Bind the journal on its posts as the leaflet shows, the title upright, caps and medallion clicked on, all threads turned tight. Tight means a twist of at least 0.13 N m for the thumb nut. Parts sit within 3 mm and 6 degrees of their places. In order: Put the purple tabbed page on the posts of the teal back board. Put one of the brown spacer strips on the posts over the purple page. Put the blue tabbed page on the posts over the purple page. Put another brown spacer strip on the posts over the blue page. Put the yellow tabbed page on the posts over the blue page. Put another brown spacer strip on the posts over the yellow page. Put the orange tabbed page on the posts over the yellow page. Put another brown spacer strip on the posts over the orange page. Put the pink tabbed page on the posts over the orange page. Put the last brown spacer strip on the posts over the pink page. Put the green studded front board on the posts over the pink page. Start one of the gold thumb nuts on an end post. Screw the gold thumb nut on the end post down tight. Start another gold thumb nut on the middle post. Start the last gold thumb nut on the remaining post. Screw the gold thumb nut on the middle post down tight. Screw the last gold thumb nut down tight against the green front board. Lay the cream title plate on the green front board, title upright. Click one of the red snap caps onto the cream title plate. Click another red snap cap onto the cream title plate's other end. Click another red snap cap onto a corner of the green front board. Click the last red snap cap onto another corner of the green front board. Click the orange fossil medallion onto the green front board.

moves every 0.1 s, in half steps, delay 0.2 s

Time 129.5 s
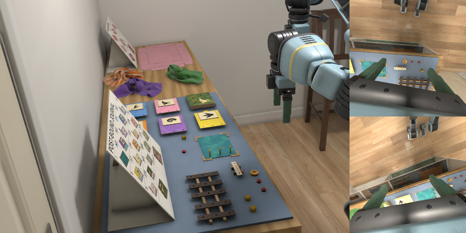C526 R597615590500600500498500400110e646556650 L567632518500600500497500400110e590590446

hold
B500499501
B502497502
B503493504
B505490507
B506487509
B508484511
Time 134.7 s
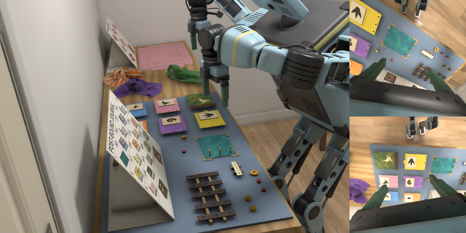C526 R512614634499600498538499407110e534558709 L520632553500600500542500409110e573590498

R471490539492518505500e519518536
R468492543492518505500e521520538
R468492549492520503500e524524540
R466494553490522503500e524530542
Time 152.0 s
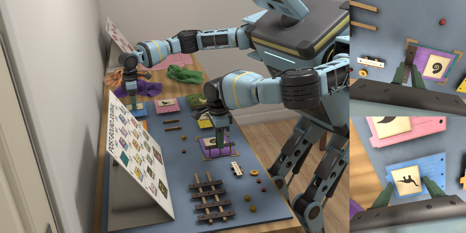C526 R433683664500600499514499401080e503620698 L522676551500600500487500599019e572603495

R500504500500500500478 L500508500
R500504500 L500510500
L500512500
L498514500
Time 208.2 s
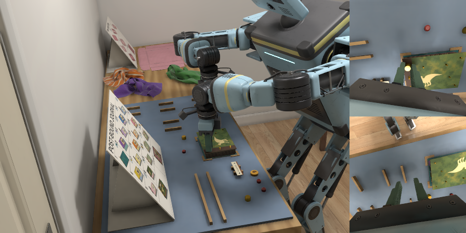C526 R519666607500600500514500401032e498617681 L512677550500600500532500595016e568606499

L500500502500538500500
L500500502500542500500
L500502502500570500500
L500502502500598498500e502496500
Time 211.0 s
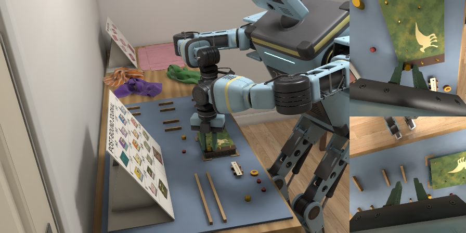C526 R519666607500600500514500401032e498617681 L512678550500600500599500488026e568608499

L500500500500384502500
L500500500500382502500e502490500
L500500500500382502500
L498498500500382502500
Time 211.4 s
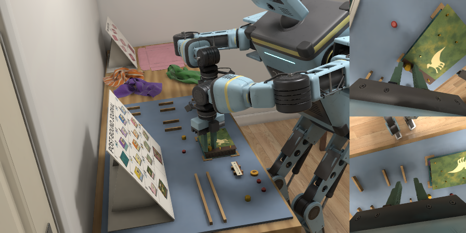C526 R519666607500600500514500401032e498617681 L512678550500600500572500570026e568607499

L500502500500384500500
L500500500500384500500
L500500500500382500500e498492502
L500500500500382500500
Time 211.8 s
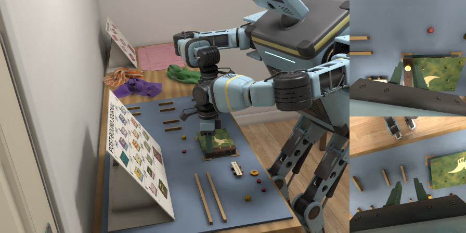C526 R519666607500600500514500401032e498617681 L512678550500600500491500600026e568606499

L500500500500382502500
L500498500500382502500e500488502
L502500500500384500500
L500500500500384500500
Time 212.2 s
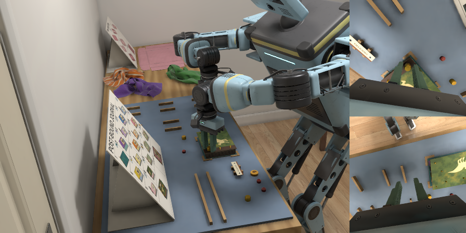C526 R519666607500600500514500401032e498617681 L512678550500600500424500564026e568605500

L500502500500382500500
L500500500500398502483
L500498500500482500500e498496502
L500498500500570500500
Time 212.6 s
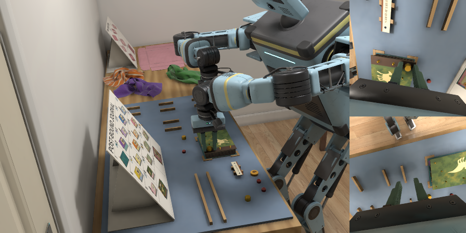C526 R519666607500600500514500401032e498617681 L512678550500600500404500472026e568603500

L500500500500610500500
L500500500500618498500e500504500
L500500500500618498500
L500500500500618500500
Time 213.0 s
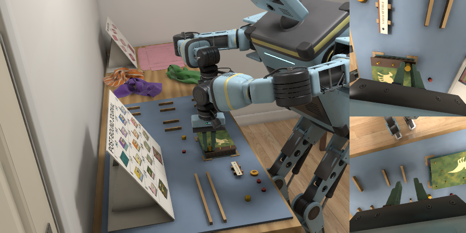C526 R519666607500600500514500401032e498617681 L512678550500600500402500520016e568604500

L500500500500616500500
L500500500500616498500
L500500500500618498500e500502500
L500500500500618500500
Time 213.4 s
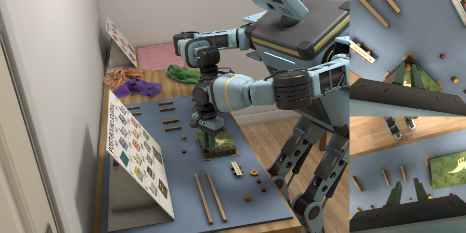C526 R519666607500600500514500401032e498617681 L512678550500600500454500589016e568606499

L500500500500618500500
L500500500500616500500
L500500500500616500500
L500500500500618500500e500500500
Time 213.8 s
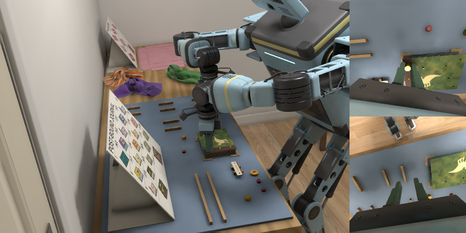C526 R519666607500600500514500401032e498617681 L512678550500600500540500592016e568607499

L500500500500618500500
L500500500500618500500
L500500500500618498500
L500500500498616498500
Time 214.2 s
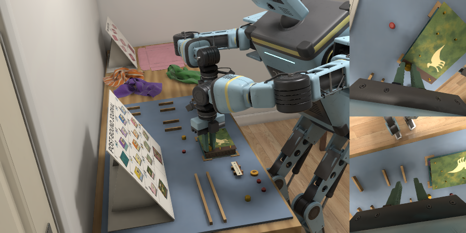C526 R519666607500600500514500401032e498617681 L512678550500600500596500527016e568608499

L500500500500616500500e500498500
L500500500500618500500
L500500500500618500500
L500500500500618498500
